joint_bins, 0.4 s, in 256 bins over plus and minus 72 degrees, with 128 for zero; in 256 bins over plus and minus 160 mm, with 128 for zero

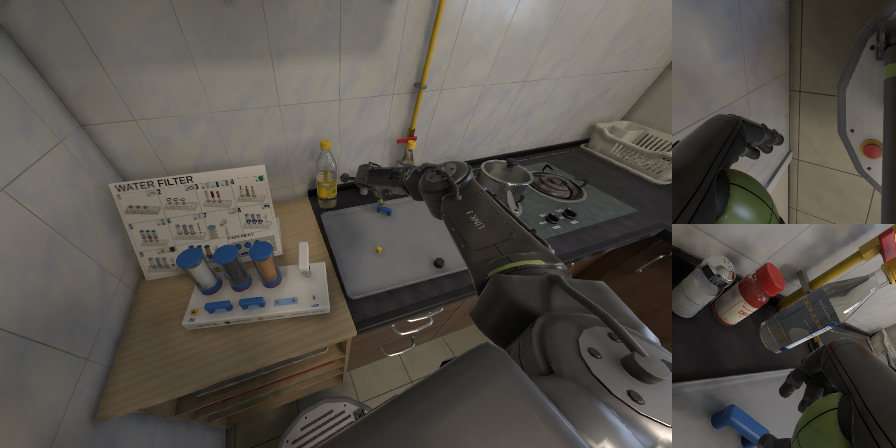R joints 84 32 -122 42 57 -63 83, 634 -499 895, -11 -30 -95, 58 -80 19, 23, tips 15 20 125, 15 73 125, 6 44 74, -10 40 66, -21 39 59. L joints 25 29 -123 61 57 -37 105, 28 256 495, -76 -24 -61, -39 -59 71, 96, tips 15 12 123, 21 -106 124, 4 -106 125, -13 -107 122, -28 -104 102. Torso joints 473. Base. Head -25 45. Camera 97 -35 1444, 64 -30 -71, -42 -91 0

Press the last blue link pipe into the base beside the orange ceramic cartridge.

123 125 129 122 128 130 129 62 128 128 128 128 128 128 128 128 128 128 128 128 128 128 128 128 128 128 128 128 128 128 255 128 128 128 128 128 128 128 128 128 128 128 128 128 128 128 128 128 128 128 128 128
